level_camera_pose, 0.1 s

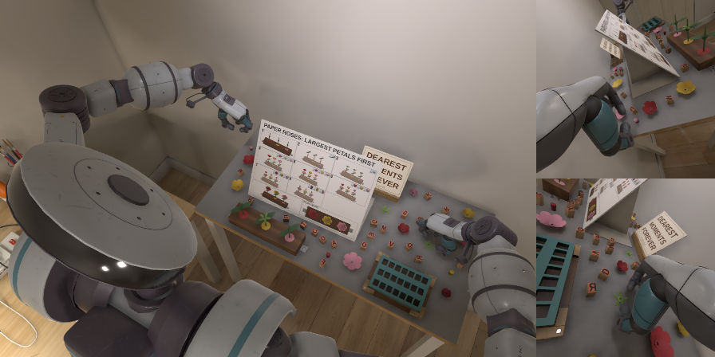R 448 1184 536, 0 100 0, -52 0 85, 19, tips 24 30 133, 25 86 135, 8 54 93. L -199 1087 981, 0 100 1, -95 0 30, 9, tips 24 -38 133, 26 -79 135, 8 -54 92. Base. Camera 1200, -6 82 57, 100 8 0
R612796384500600500448500585019t500500500i500500500m500500500 L450772495500600501405500530009t500500500i500500500m500500500 B500500500

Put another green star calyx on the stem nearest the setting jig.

R612800384500600500448500585019
